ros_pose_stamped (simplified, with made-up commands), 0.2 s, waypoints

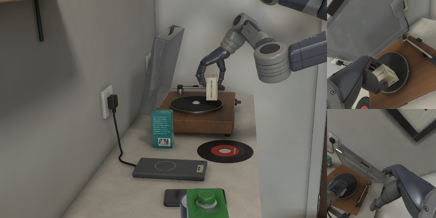R 588 -149 474, 0 0 -100, 100 0 0, 96, tips 15 -12 123, 21 106 124, 4 106 125, -13 107 122, -28 104 102. L 562 -43 154, 0 0 -100, -100 0 0, 35, tips 14 -21 125, 21 -71 125, 4 -71 125, -12 -70 122, -27 -69 109. Camera 448 1398 523, 19 -93 -31, -98 -19 -4
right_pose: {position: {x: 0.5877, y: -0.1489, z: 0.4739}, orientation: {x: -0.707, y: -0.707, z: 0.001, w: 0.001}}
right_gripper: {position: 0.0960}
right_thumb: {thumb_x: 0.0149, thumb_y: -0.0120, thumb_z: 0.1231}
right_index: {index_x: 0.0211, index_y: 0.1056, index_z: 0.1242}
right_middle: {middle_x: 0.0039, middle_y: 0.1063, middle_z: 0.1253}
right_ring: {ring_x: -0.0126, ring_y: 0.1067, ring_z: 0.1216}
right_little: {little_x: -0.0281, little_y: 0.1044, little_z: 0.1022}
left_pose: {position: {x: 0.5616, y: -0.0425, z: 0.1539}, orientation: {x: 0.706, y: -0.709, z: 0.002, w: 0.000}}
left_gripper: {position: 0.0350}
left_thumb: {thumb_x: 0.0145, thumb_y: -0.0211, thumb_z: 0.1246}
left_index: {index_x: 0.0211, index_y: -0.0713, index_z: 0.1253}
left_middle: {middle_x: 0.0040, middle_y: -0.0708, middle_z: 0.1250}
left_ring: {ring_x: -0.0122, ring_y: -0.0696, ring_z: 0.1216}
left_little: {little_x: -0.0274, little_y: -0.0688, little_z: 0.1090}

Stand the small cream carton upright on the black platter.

right_pose: {position: {x: 0.5874, y: -0.1478, z: 0.4742}, orientation: {x: -0.707, y: -0.707, z: 0.001, w: 0.000}}
left_pose: {position: {x: 0.5618, y: -0.0432, z: 0.1522}, orientation: {x: 0.704, y: -0.710, z: 0.004, w: 0.000}}
left_gripper: {position: 0.0200}
left_thumb: {thumb_x: 0.0133, thumb_y: -0.0345, thumb_z: 0.1223}
left_index: {index_x: 0.0210, index_y: -0.0644, index_z: 0.1240}
left_middle: {middle_x: 0.0042, middle_y: -0.0680, middle_z: 0.1243}
left_ring: {ring_x: -0.0118, ring_y: -0.0666, ring_z: 0.1207}
left_little: {little_x: -0.0273, little_y: -0.0686, little_z: 0.1090}
